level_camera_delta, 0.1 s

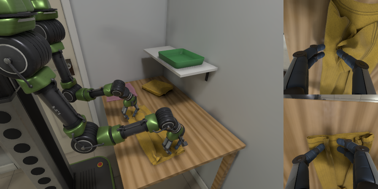R 139 644 505, -4 100 -2, -89 -5 -44, 31, tips 0 -24 145, 12 23 147, -12 23 146. L -94 637 769, -4 100 -2, 90 5 44, 29, tips 0 24 146, 12 -22 147, -12 -23 146. Base. Camera 1457, -2 52 85, 100 3 0

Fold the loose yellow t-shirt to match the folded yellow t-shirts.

R488499495497500507499t500500500i500500500m500500500 L487499494497500506501t500500500i500499500m500500500
